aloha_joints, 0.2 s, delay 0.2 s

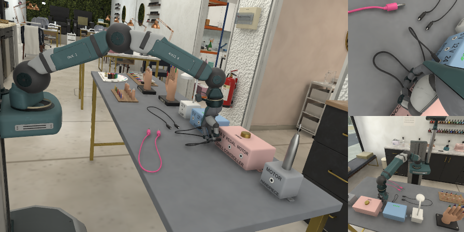R joints 29 53 57 60 -111, 633 -361 30, 3 -66 -75, 20 74 -64, 0, tips 19 38 106, 21 53 109, 6 45 63. Torso joints 492. Base. Camera 23 -990 396, 52 79 -32, 85 -50 14
[0.507, 0.925, 0.998, 1.053, -1.941, 0.00, 0.019, 0.038, 0.106, 0.021, 0.053, 0.109, 0.006, 0.045, 0.063, 0.492, 0.000, 0.000, 0.000]

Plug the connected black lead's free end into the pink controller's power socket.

[0.509, 0.911, 1.027, 1.041, -1.943, 0.00, 0.019, 0.048, 0.101, 0.021, 0.043, 0.102, 0.006, 0.045, 0.063, 0.492, 0.000, 0.000, 0.001]
